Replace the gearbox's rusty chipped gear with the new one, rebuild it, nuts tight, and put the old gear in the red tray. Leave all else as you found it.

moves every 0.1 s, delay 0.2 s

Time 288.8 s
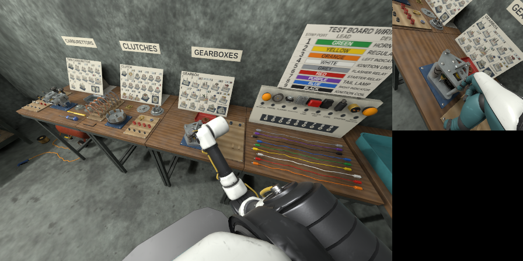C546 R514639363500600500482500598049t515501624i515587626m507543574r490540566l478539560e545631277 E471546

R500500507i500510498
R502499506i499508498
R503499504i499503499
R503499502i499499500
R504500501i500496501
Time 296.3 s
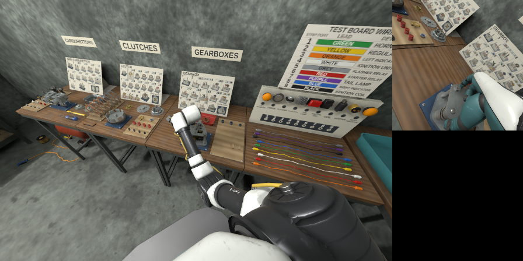C546 R490640383500600501482499598053t515501624i513595625m507543574r490540566l478539560e517623289 E471546

R487498491i502497501
R481498496i503498501
R480497502i504502500
R488497508i503505500
R498498511i501504500
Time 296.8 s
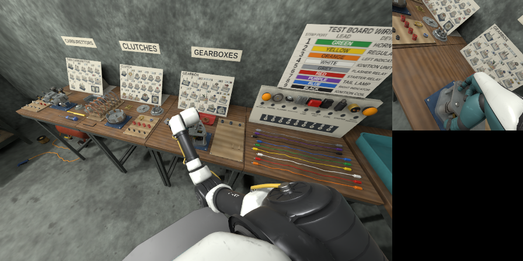C546 R485640380500600501483499598049t515501624i514587626m507543574r490540566l478539560e512623287 E471546

R509500510i499503500
R514500507
R516499501
R514499495
R509499489i498496500
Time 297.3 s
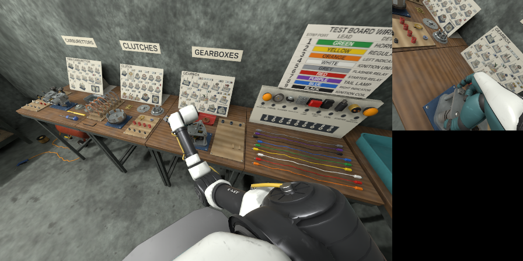C546 R488640384500600501482499598053t515501624i516596625m507543574r490540566l478539560e516622290 E471546

R503498486i498494500
R495498486i499493500
R487498489i501493501
R481498494i503494501
R477498500
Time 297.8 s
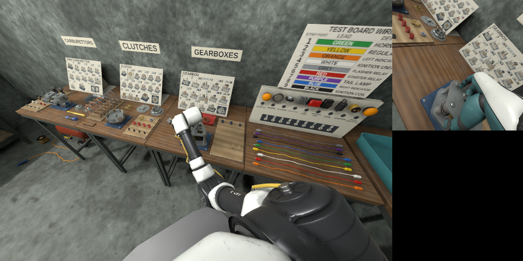C546 R489640380501600502483499599051t515501624i512592624m507543574r490540566l478539560e515624287 E471546

R481499506i504502501
R495499512i502504500
R509500511i500504500
R516500507
R517499500
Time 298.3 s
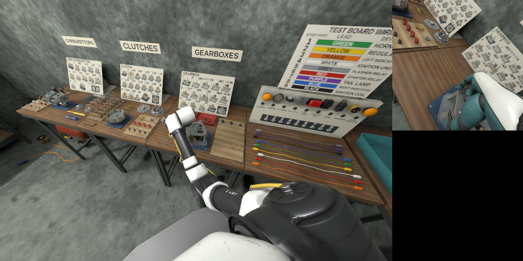C546 R485640383501600501482499598050t515501624i516589626m507543574r490540566l478539560e514621290 E471546

R514499495i498500500
R508498489i498496500
R502498486i498495500
R494499486i499493501
R487498489i501493501
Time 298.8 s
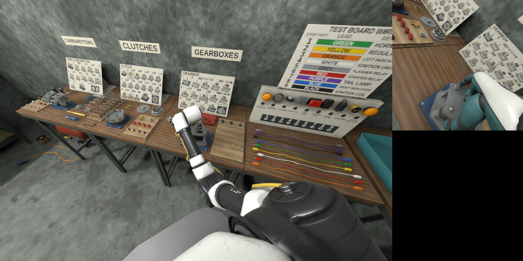C546 R490640382501600501482499598054t515501624i514597625m507543574r490540566l478539560e517624288 E471546

R481498494i503494501
R477498500i504494501
R479499505i504498501
R492500511i503505500
R507500512i501504500
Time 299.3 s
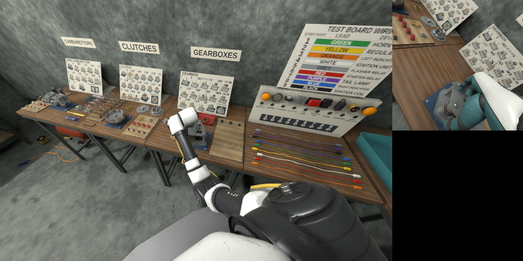C546 R483639381501600501483499599049t515501624i515587626m507543574r490540566l478539560e511622288 E471546

R514500508i500504500
Ri499503500
R505498499
Ri497499500
R499498498i497497500
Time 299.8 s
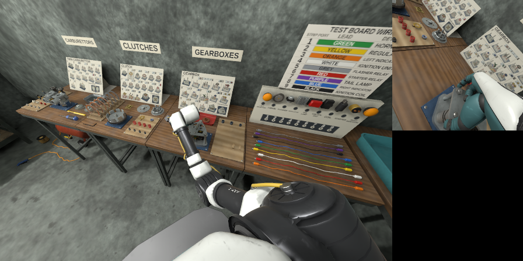C546 R487640385500600501482499598053t515501624i517595625m507543574r490540566l478539560e515622290 E471546

hold
R504498497i499496500
R510498495i499495500
R510498491
R506498487i500494501
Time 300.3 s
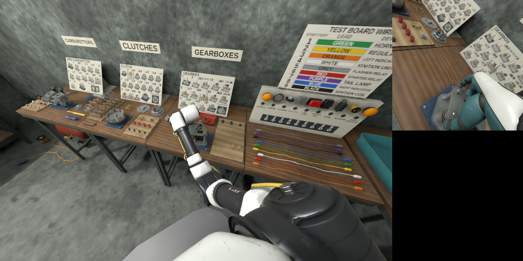C546 R489640384500600501482499598053t515501624i514596625m507543574r490540566l478539560e517622290 E471546

R498499485i501494501
R490499488
R484498493i502497500
R480498499
R483498506i504503500
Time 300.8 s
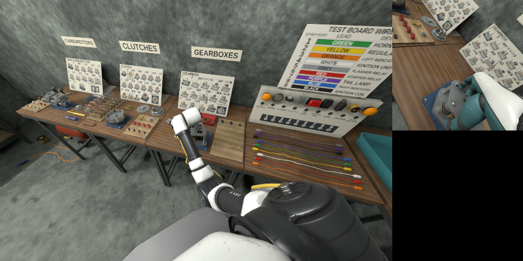C546 R487640380501600501483499599049t515501624i512587625m507543574r490540566l478539560e514624287 E471546

R492498510i502504500
R503499511i500504500
R512499509
R511499504
R507498501
